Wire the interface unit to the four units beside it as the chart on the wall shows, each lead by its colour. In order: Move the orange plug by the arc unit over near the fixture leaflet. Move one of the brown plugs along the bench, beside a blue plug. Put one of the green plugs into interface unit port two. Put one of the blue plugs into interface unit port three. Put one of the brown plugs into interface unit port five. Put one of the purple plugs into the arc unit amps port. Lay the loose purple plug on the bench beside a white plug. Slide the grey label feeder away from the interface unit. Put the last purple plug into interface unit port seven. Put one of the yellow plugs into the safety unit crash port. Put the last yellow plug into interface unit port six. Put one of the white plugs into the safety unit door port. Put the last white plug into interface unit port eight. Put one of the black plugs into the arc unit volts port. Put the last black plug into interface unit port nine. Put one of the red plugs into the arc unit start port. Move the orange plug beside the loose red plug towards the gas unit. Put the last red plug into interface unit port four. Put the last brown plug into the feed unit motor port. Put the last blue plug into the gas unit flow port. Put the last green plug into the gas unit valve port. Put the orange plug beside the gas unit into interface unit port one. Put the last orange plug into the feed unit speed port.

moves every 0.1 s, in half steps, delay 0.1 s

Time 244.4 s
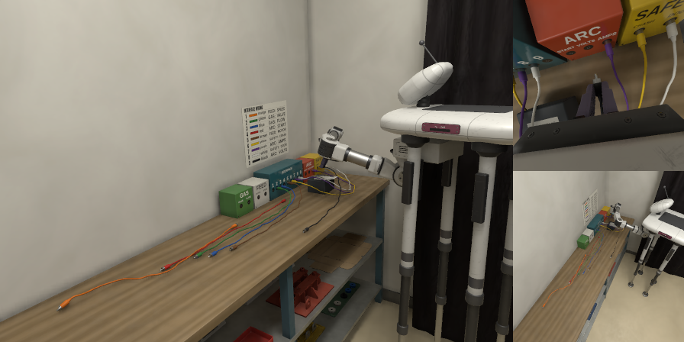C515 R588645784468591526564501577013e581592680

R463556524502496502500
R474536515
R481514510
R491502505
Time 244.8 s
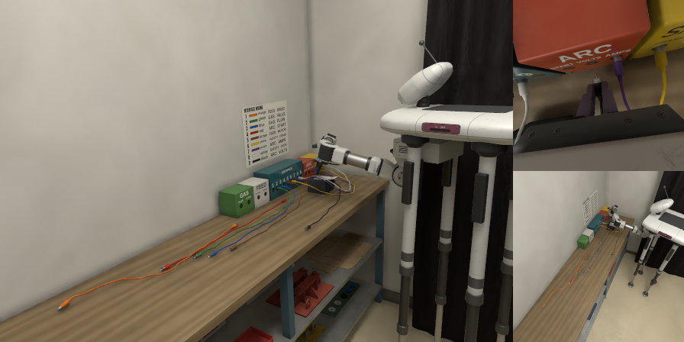C515 R581654790466590526561501579013e581598685

hold
R498500500
hold
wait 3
R496500502
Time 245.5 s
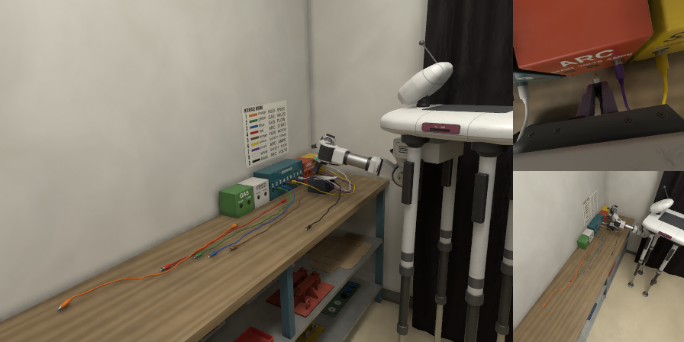C515 R580654790466590526561500579013e581599686

R492498503
R491498505
R491498505
R491500505
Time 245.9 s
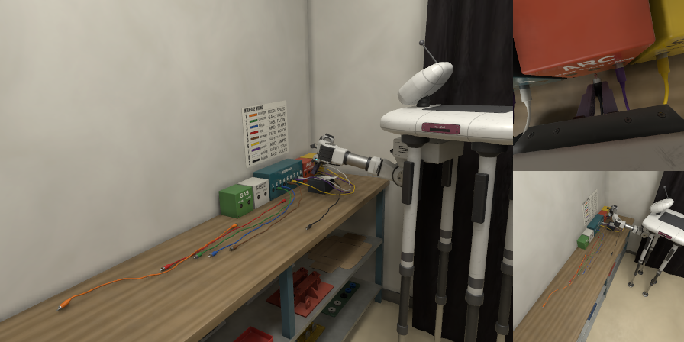C515 R578654791466590526561500579013e581599686

R491500505
R491500507
R491500507
R489500507
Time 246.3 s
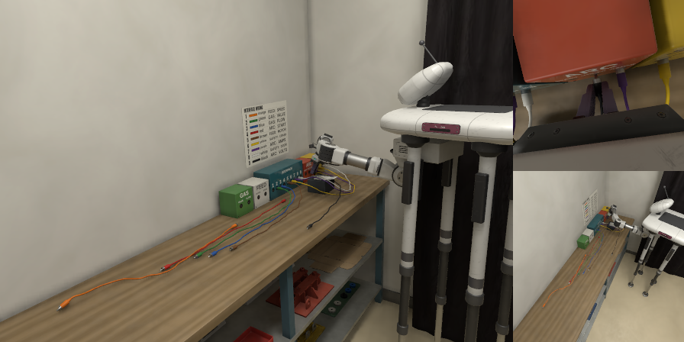C515 R577654792466591526561501579013e582599687

R487500510
R485500510502500500500
R483500512
R483500512
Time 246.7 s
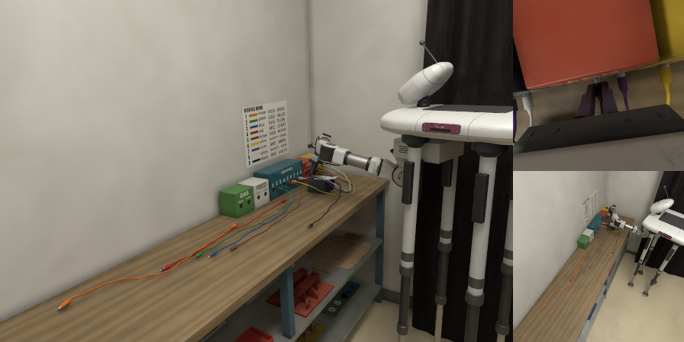C515 R575654793467591525561500579013e582600688

R500502500500500500500
R498502500502500502500
hold
R498500500
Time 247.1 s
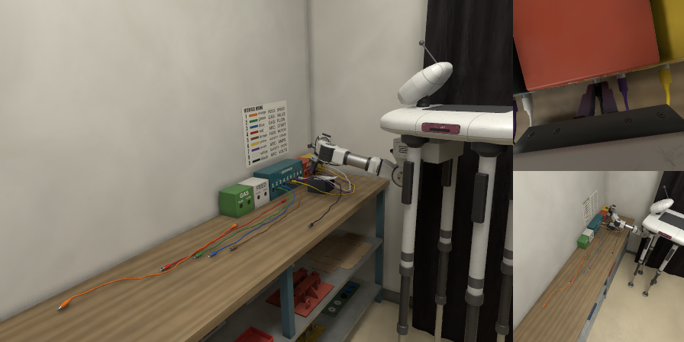C515 R575654793467591526561500579013e582600688

hold
hold
R500500500500500502500
R502500498
hold
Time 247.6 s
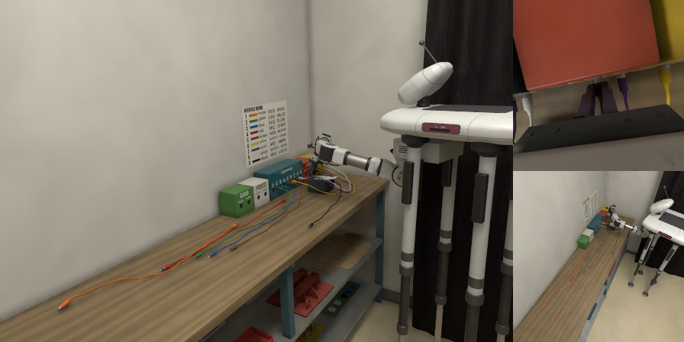C515 R575654793467591526561500579013e582600688

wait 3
R502500498500500500514
R502500498500500500512
hold
hold
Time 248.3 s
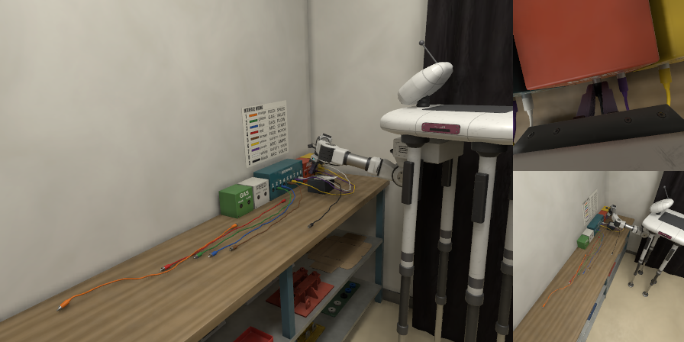C515 R575654793466590526562500579013e582600688

hold
hold
R502490498
R507468493
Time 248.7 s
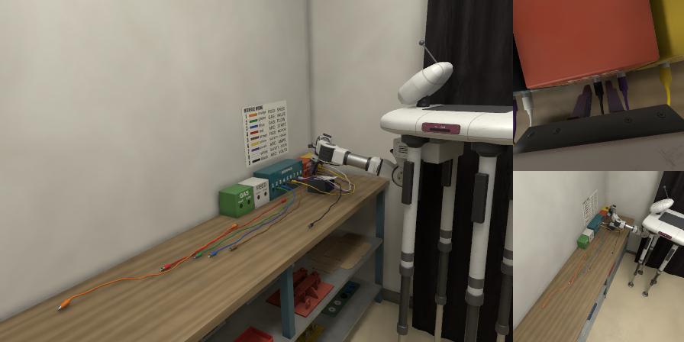C515 R575654793466591526562500579025e582600687

R509448475500496500500
R508440447500486500500
R501452419500478500500
R493470402500474500500
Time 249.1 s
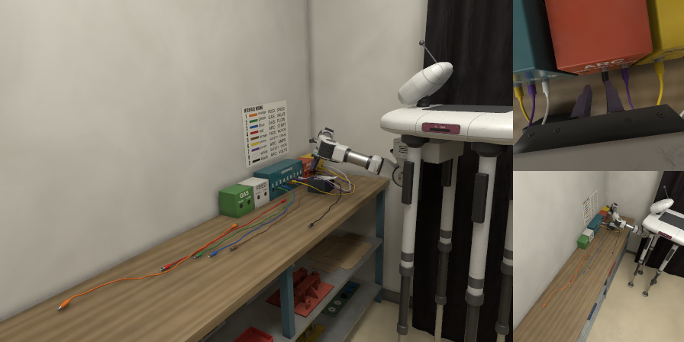C515 R577643785465590524556500583025e581594683

R486488393498470498500
R483496389498466498500
R483500387498466500500e477508422
R483502387498466500500e477520422
